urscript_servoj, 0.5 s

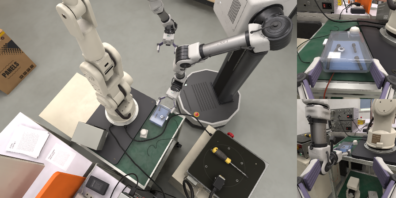R joints 77 7 104 103 -98 -26, 399 -88 163, 38 92 0, 92 -38 0, 96. L joints 61 -20 69 -117 -92 2, 496 227 25, 69 70 -17, 71 -70 0, 87. Torso joints 785. Camera 645 680 1174, -5 -43 -90, -97 23 -5
servoj([1.3373, 0.1222, 1.8079, 1.8051, -1.7141, -0.4473]) # right
rq_move(0) # right
servoj([1.0574, -0.3427, 1.1964, -2.0373, -1.5982, 0.0315]) # left
rq_move(23) # left
set_torso([0.785])

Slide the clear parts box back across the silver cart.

servoj([1.3365, 0.1227, 1.8065, 1.8039, -1.7150, -0.4469]) # right
servoj([1.0453, -0.2968, 1.1910, -2.1347, -1.5892, 0.0304]) # left
rq_move(70) # left
